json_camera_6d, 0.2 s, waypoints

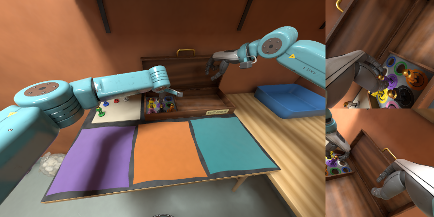R 218 -154 499, -16 53 83, -52 -76 38, 11, tips 15 28 124, 16 65 125, 7 44 74. L -6 -52 583, -11 63 77, -14 76 -64, 29, tips 15 -25 124, 22 -68 125, 4 -69 125. Base. Head -3 43. Camera 427, 0 -73 -68
{"right": {"position": [0.218, -0.154, 0.499], "rotation": [-0.838, 0.373, -0.399, -0.522, -0.763, 0.383], "gripper": 0.011, "thumb": [0.015, 0.028, 0.124], "index": [0.016, 0.065, 0.125], "middle": [0.007, 0.044, 0.074]}, "left": {"position": [-0.006, -0.052, 0.583], "rotation": [0.985, 0.175, -0.004, -0.137, 0.756, -0.640], "gripper": 0.029, "thumb": [0.015, -0.025, 0.124], "index": [0.022, -0.068, 0.125], "middle": [0.004, -0.069, 0.125]}, "base": [0.000, 0.000, 0.000], "head": [-0.051, 0.750]}

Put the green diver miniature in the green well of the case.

{"right": {"position": [0.218, -0.155, 0.499], "rotation": [-0.840, 0.371, -0.396, -0.517, -0.768, 0.378], "gripper": 0.012, "thumb": [0.015, 0.028, 0.124], "index": [0.015, 0.064, 0.125], "middle": [0.007, 0.044, 0.073]}, "left": {"position": [-0.016, -0.082, 0.556], "rotation": [0.986, 0.168, -0.010, -0.134, 0.752, -0.645], "gripper": 0.029, "thumb": [0.015, -0.025, 0.124], "index": [0.022, -0.068, 0.125], "middle": [0.003, -0.069, 0.125]}, "base": [0.000, 0.000, 0.000], "head": [-0.051, 0.747]}
